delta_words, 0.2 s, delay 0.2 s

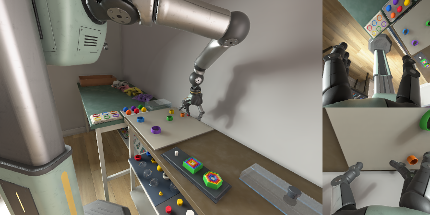R 216 362 815, 9 99 11, -61 -4 79, 65, tips 0 -42 145, 23 102 129, 0 40 146, -23 99 132. L -377 -6 885, 0 100 0, 97 0 -24, 126, tips 0 76 145, 23 -74 147, 0 -74 147, -23 -74 147. Camera 435, 2 36 93, 100 -4 0

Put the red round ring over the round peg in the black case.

R left 1 down 3 away 95 tipaway 2 tipright 1 open 1t500500500i500500500m500500500r500504496 L right 0 tipaway 0
